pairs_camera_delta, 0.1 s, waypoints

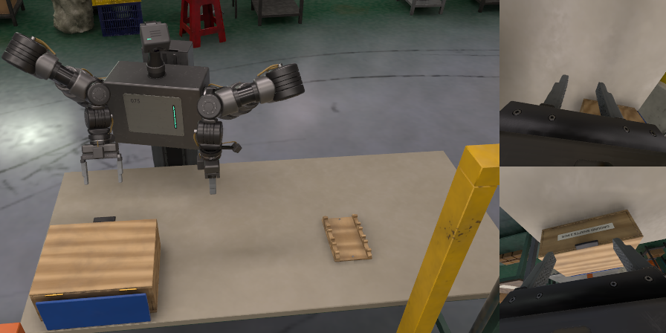R -488 44 1597, 5 99 14, 99 -6 9, 100. L -122 60 1572, -1 78 62, 11 62 -78, 49. Base. Camera 1259, 1 -78 -63

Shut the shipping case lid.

R: position x=+0 y=-2 z=+0 rotation rx=+0.4 ry=+0.0 rz=+0.0 | L: position x=+0 y=+1 z=+0 | base forward=+0 left=+0 turn_left=+0.1
